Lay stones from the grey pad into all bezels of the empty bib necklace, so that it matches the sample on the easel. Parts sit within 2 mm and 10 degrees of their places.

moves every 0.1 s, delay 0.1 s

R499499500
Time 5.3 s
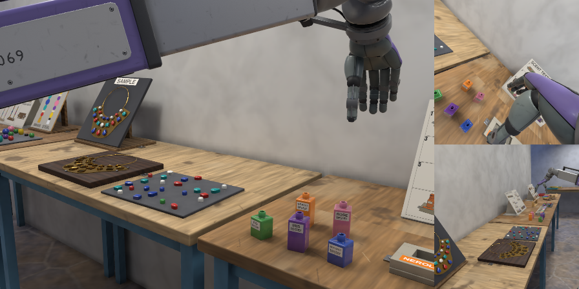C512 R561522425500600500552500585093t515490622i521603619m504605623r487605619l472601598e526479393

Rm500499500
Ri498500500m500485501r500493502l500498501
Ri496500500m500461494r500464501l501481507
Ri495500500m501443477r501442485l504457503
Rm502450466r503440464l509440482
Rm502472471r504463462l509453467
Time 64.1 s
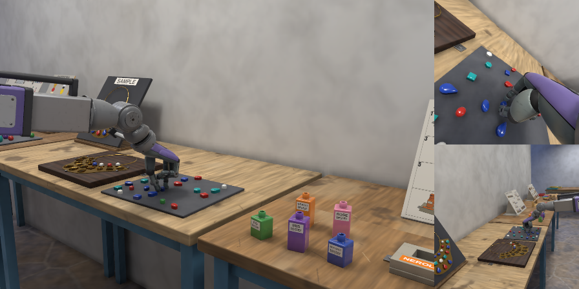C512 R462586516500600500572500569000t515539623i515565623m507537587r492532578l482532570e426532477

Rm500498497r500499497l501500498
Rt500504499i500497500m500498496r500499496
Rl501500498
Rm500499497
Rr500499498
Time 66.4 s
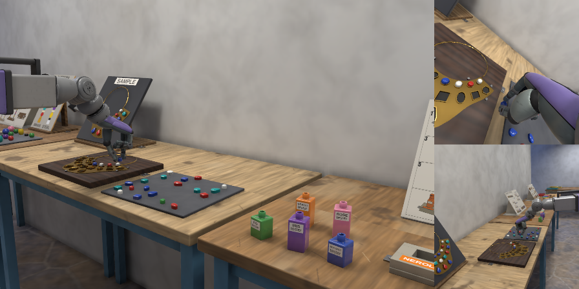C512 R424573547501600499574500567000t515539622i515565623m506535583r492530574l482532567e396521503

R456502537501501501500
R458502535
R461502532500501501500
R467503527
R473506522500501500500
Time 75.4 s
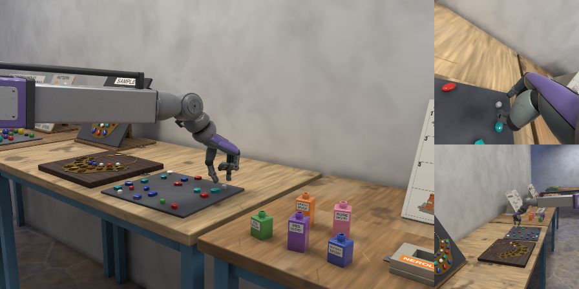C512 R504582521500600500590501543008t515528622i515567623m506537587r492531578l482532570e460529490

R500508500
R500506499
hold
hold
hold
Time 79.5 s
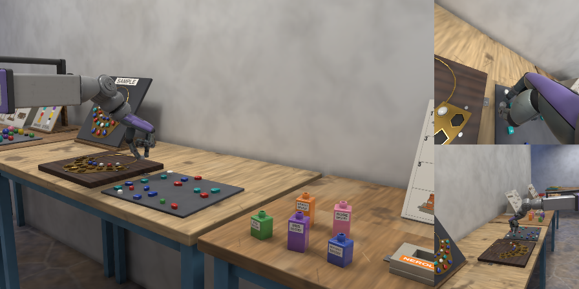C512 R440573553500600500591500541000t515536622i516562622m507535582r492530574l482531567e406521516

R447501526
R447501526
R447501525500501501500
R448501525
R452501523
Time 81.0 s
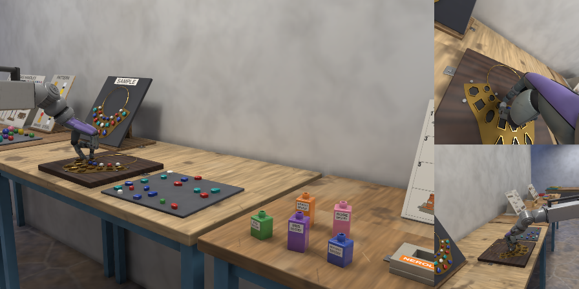C512 R394579577500600500592500538000t514536621i516561622m507535582r492530574l482531567e364527538

hold
R502499498
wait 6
R500500500
R500502501
R500503502
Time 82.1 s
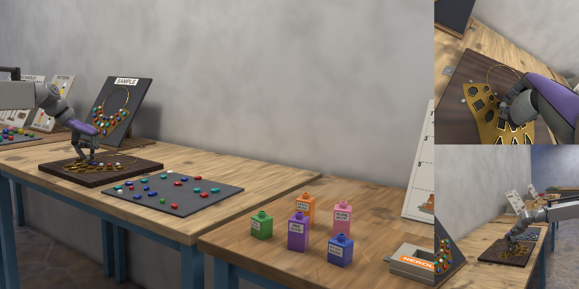C512 R394580577500600500592500538000t514536621i516561622m507535582r492530574l482531567e365527538

R500503501
R500503500t501502500
R500502499
R500501499
R500501499
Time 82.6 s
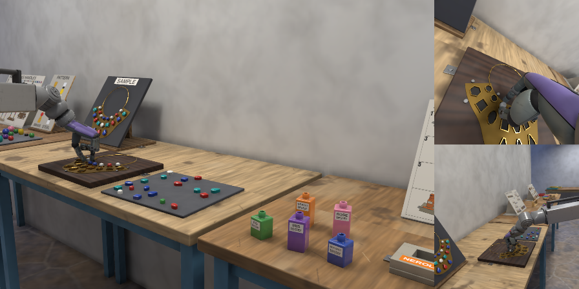C512 R394582578500600500592500538000t515535622i516561622m507535582r492530574l482531567e364529539

hold
hold
hold
Rt500498500i500501500
hold
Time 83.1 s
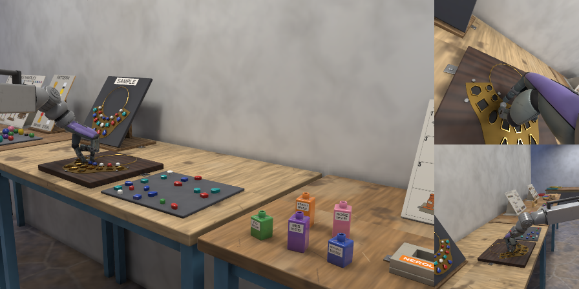C512 R394582578500600500592500538000t515535622i516561622m507535582r492530574l482531567e364529539

hold
Rt501498500i500501500
Rt501497500
hold
Rt500496501
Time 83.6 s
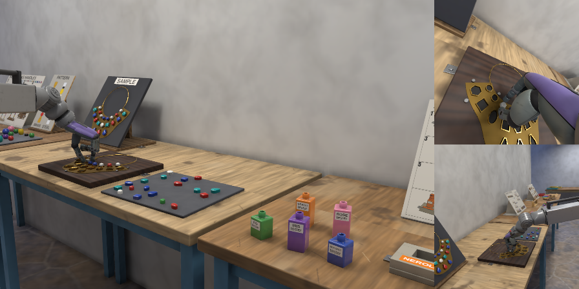C512 R394582578500600500592500538000t515534622i516563622m507535582r492530574l482531567e364529539

Rt500497501i500501500
hold
Rt500497501
Ri499501500
hold
Ri500501500
R501496498t500494500i499503501m500501503r499501503l500501502
R501490498t501493500
R503484495t501494500m500501503l500501502
R507480489t500499500m500501502r500500501l500501502
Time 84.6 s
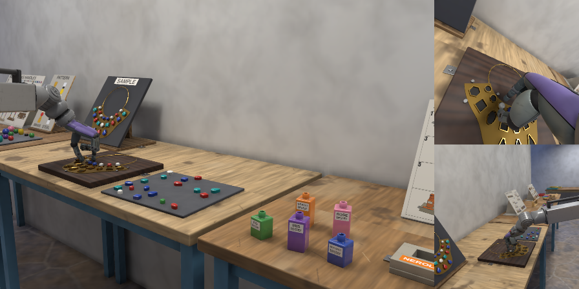C512 R394581578500600500592500538008t515528622i515567623m507535584r491531577l482532568e365528539

R515482480500499500500t500501500
R523486470l500500502
R529492462500497500500t500501500
R533495456500496500500
R536496453500495500500
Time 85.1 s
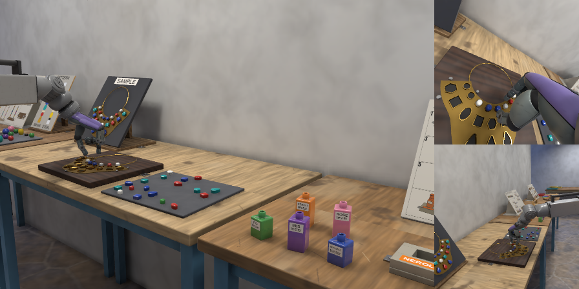C512 R402574567500600500591500540009t515527622i515567623m507536586r491531578l482532570e372522528

R537496451500495500500
R537497451500495499500
R537499451500495499500
R537501451499495500500
R536502452499495500500
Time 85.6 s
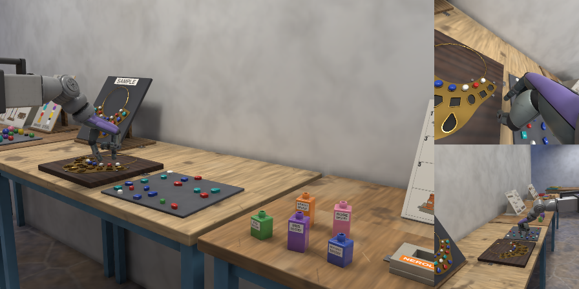C512 R421573543500600500587500549009t515528622i515567623m507536586r491531578l482532570e387521503

R535502454500495500500
R532502458500495500500
R527505464500495500500
R521510471500495499500
R514513481500496499500
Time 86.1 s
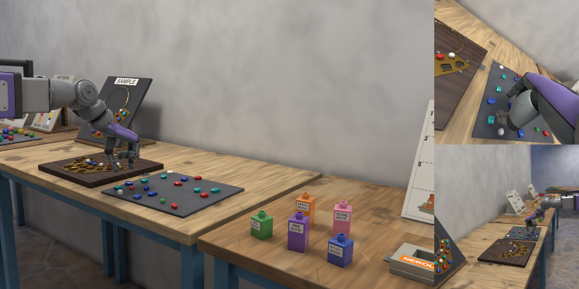C512 R437574521499600500582500557009t515528622i515567623m507536586r491531578l482532570e401522482

R506514491500497500500
R502511498499498500500
R500506499
hold
hold
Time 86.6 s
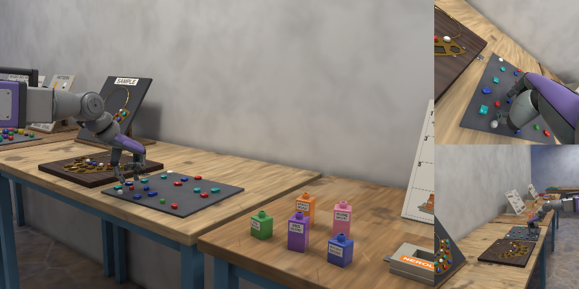C512 R441580516500600499579500561009t515528622i515567623m507536586r491531578l482532570e405527478

hold
R500499500
hold
R499499501
hold
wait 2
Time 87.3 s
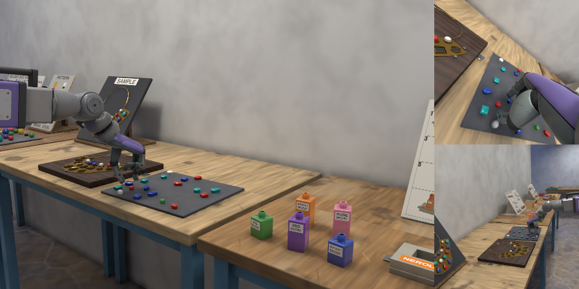C512 R441580516500600499579500561009t515528622i515567623m507536586r491531578l482532570e404527478

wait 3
R501504501
R501509503
R501511504
R501510502
R501508501
R500506500
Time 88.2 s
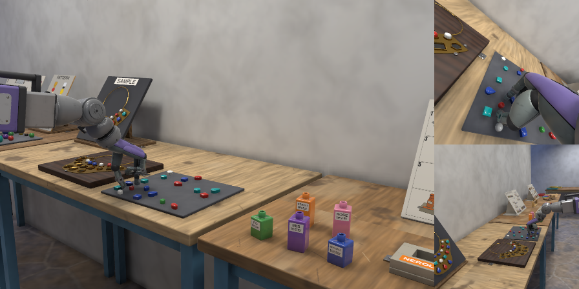C512 R441584518500600499579501561009t515528622i515567623m507536586r491531578l482532570e405530479

R500503499
R500501499
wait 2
Rt500503500i501496499
Rt500505500i501494499
Ri501497500
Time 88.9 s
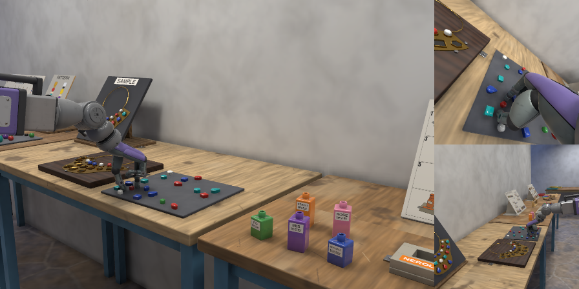C512 R441586518500600499579501561008t515528622i515566623m507536586r491531578l482532570e405532480

Rt500505500i500502500
Rt500505500i500501500
Ri500498500
Rt500505500i500498500
Rt500505500i499500500
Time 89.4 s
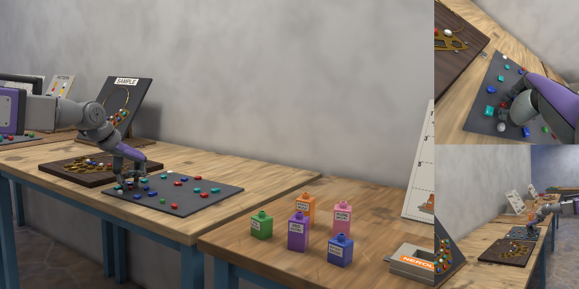C512 R441586518500600499579501561001t515534622i516563622m507536586r491531578l482532570e405532480

Rt500505500i500498500
Rt500506499i501495499
Rt500502499i500499500
Rt500504498i500498500m500499499r500500498l501500499
Rm500499497r500499497l501500498
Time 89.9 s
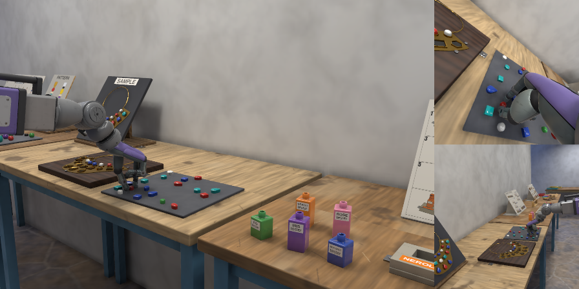C512 R441586518500600499579501561000t515537623i516562622m507536586r491531578l482532570e405532480

Rr500499496l501500497
Rt500503499m500499497
hold
Rr500500498
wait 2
R500499499
R500494499
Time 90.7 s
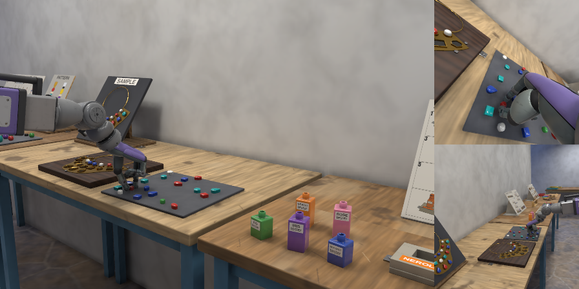C512 R441586518500600499579500561000t515537622i516563622m507535582r492531574l482532567e405532480

R500488500
R499481501
R496476504
R489477514
R482480525
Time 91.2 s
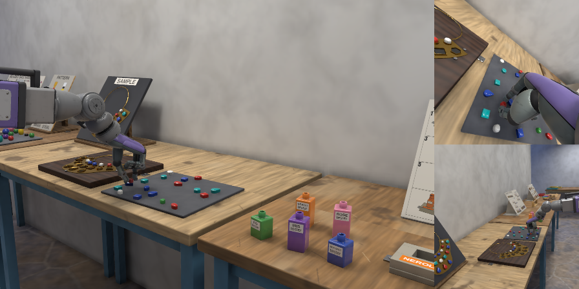C512 R440579519500600499579500561000t515537622i516563622m507535582r492531574l482532567e404526480

R474487535
R469492541501499500500
R466496544
R466497545
R466497546
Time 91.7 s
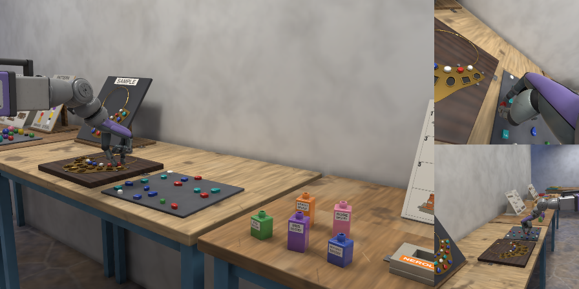C512 R427573536500600500579500561000t515537622i516563622m507535582r492531574l482532567e394522495

R466498546
R465500545
R466501544
R466501544
R467501544
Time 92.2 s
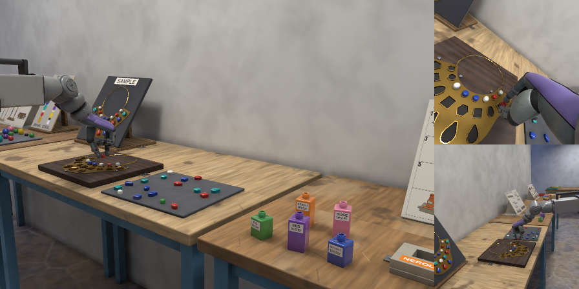C512 R410573560500600500579500561000t515537622i516563622m507535582r492531574l482532567e381522516

R470502540
R473502536
R477504529
R483508522
R490511512
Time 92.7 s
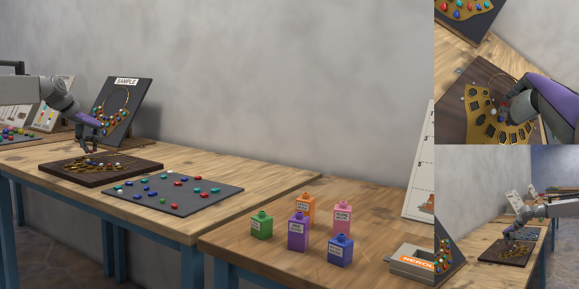C512 R395575580500600500579500561000t515537622i516563622m507535582r492531574l482532567e369523536

R496512504
R499507499
R501502499
hold
hold
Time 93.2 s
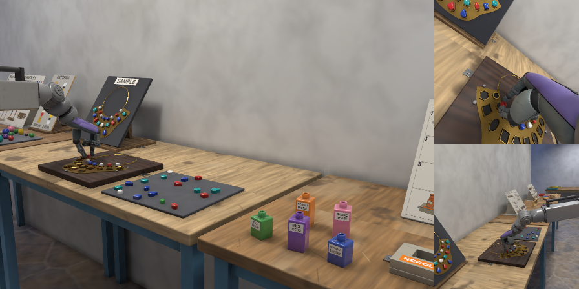C512 R392580583500600500579500561000t515537622i516563622m507535582r492531574l482532567e367527539

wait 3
R500498498
hold
R501499498
R501499498
hold
hold
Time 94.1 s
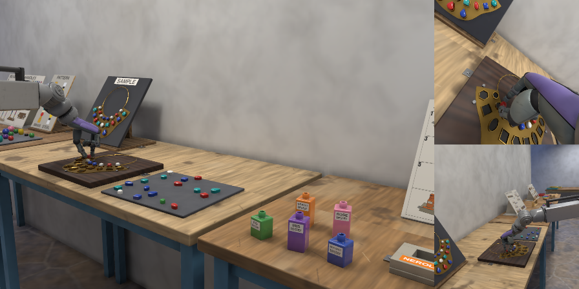C512 R393580583500600500579500561000t515537622i516563622m507535582r492531574l482532567e367527538

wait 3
R499500500
R499502501
R499503501
R499503501
R499503500
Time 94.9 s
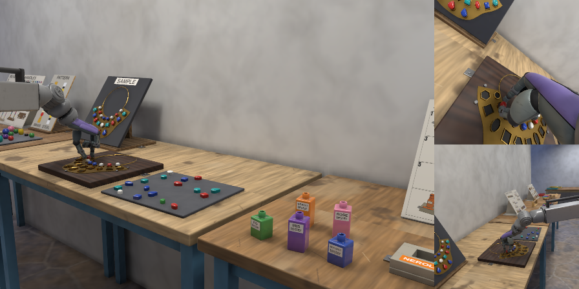C512 R392581584500600500579500561000t515537622i516563622m507535582r492531574l482532567e367528539

R500503499
R501502498
hold
R501500499
R500499499
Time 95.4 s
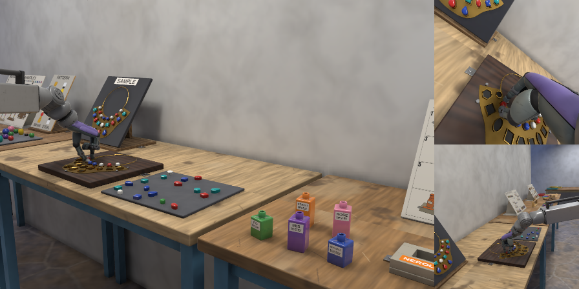C512 R392582584500600500579500561000t515537622i516563622m507535582r492531574l482532567e367529539

hold
hold
hold
Rt500498500i500501500m500500499l501500500
Rt501499500
hold
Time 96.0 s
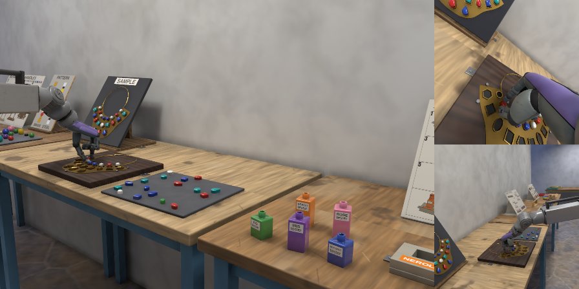C512 R392582584500600500579500561000t515537622i516563622m507535582r492531574l482532567e366529539

Rt500498500i500501500
hold
hold
Rt499498500
Ri500501500
hold
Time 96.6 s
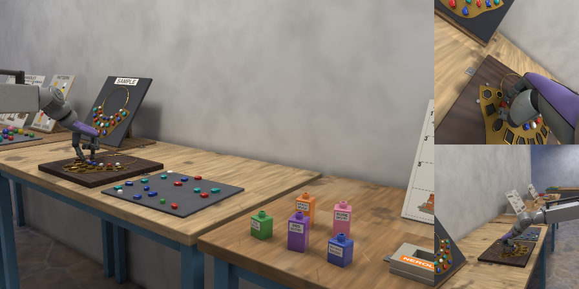C512 R392582584500600500579500561002t515533622i516564622m507535582r492531574l482532566e366529539

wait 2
R501493499t500495500i499502501m500501505r500501503l500500504
R501487498
R504482492m500501503l500501502
R508480485m500501502r500500501l500501502
R515483474500501500500
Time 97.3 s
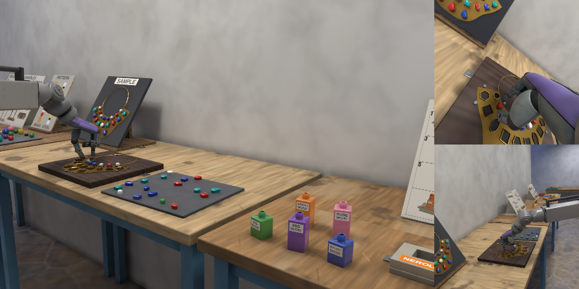C512 R392579584500600500579500561008t515529622i515567623m507536586r492531577l482531569e367526538

R520488464500503500500
R524494456500506500500
R527495451500509500500
R529496449499510500500
R529496448499509500500
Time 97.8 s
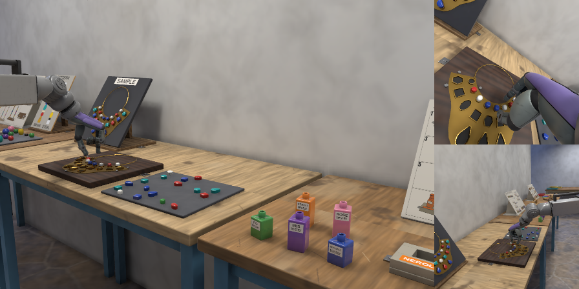C512 R401573568500600500582500557009t515528622i515567623m507536587r492531578l482532571e374522522

R529498448499509500500
R530499448500509500500
R530500448500510500500
R529501448499510500500
R529502448499510499500
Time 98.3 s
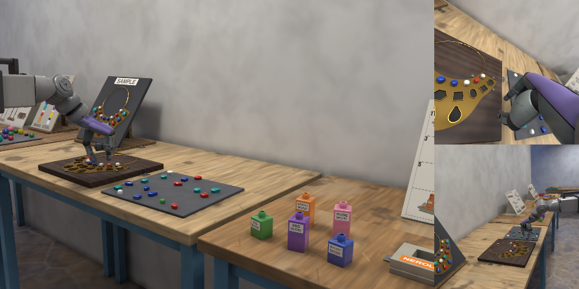C512 R417573539499600501591500541009t515528622i515567623m507536587r492531578l482532571e383521501

R529502449499509499500
R526502453500509500500
R523503460500509500500
R519507467499510500500
R514511476499509499500
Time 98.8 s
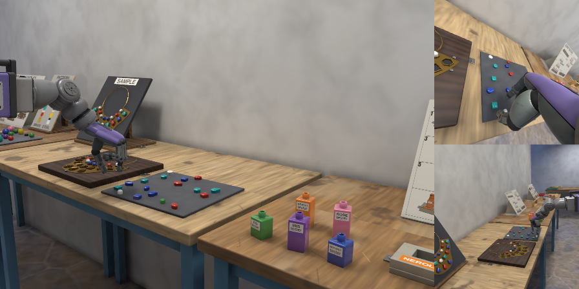C512 R430574515499600501597500526009t515528622i515567623m507536587r492531578l482532571e391522483

R508514486499508499500
R503513494499505500500
R501508499500503500500
R500503500
hold
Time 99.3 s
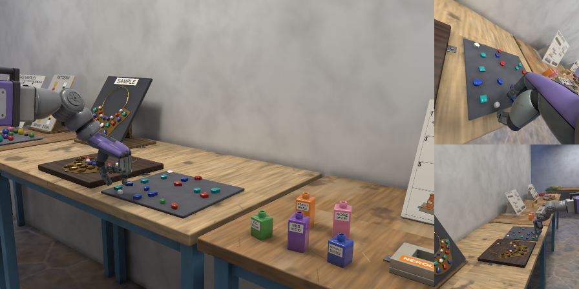C512 R434580508500600500599500514009t515528622i515567623m507536587r492531578l482532571e393527480

hold
hold
hold
hold
hold
R500500500
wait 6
R501504501
R502508502
R502511503
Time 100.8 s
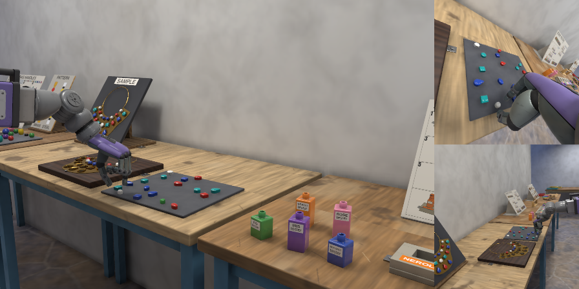C512 R434581509500600500599500514009t515528622i515567623m507536587r492531578l482532571e393527481

R501510502
R500508501500500500500
R500506499
R500503499
hold
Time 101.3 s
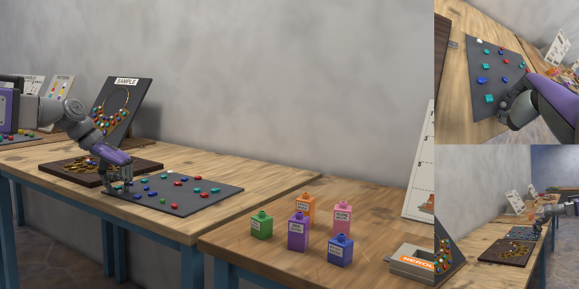C512 R435585510500600500599500514009t515528622i515567623m507536587r492531578l482532571e393531482

hold
Rt500503500i500497500
Rt501506500i501494499
hold
Rt501500500
Ri500502500
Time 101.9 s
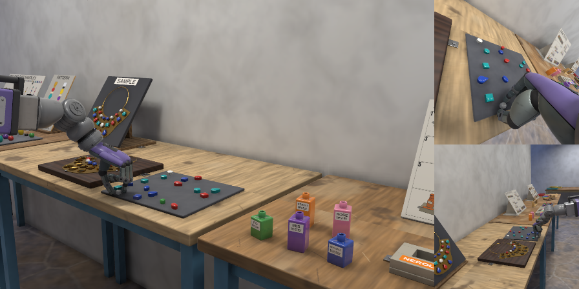C512 R435586510500600500599500514004t514530623i516561622m507536587r492531578l482532571e393532482

hold
Ri499503501
Ri499503501
Ri500501500
Ri500498500
hold
Ri500499500
Ri500498500
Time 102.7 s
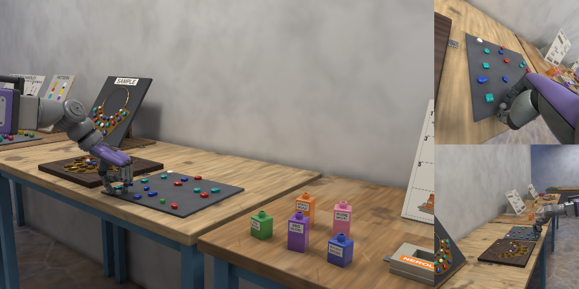C512 R435586510500600500599500514006t515529622i516564622m507536587r492531578l482532571e393532482

Ri501496499
Ri501495499
hold
Ri499504501
hold
Ri499503501
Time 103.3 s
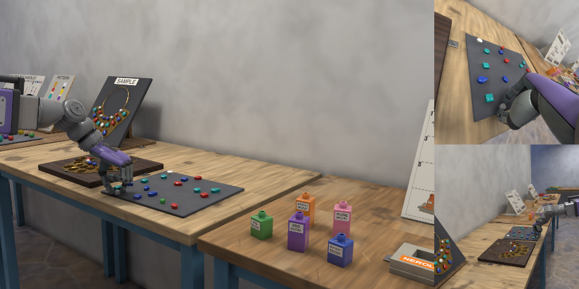C512 R435586510500600500599500514004t515529623i516560622m507536587r492531578l482532571e393532482

Ri500497499
Ri501496499
hold
Ri499504501
Ri499505501
hold
Ri500498500
Ri500496499
Ri500496499
Ri500497499
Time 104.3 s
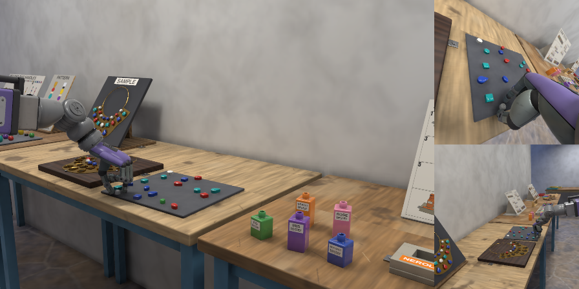C512 R435586510500600500599500514005t515529622i516561622m507536587r492531578l482532571e393532482

Ri499503501
Ri499505501
hold
Ri500499500
Ri500496499
Ri501495499
hold
Ri499503501
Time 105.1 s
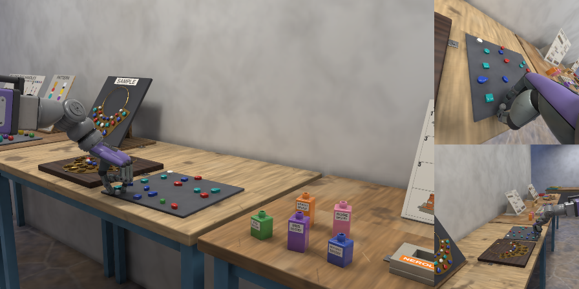C512 R435586510500600500599500514004t515529622i516559622m507536587r492531578l482532571e393532482

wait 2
Ri500498500
Ri500496499
Ri501495499
hold
Ri499504501
Ri499503501
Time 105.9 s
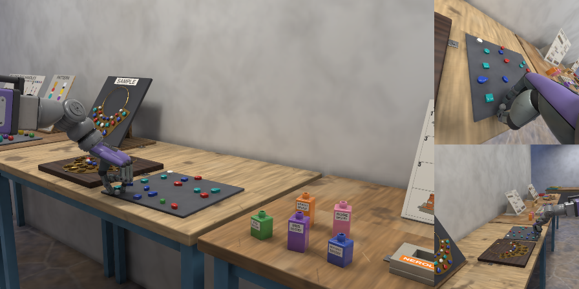C512 R435586510500600500599500514003t515529622i517558621m507536587r492531578l482532571e393532482

Ri500499500
hold
Ri500496499
Ri501496499
hold
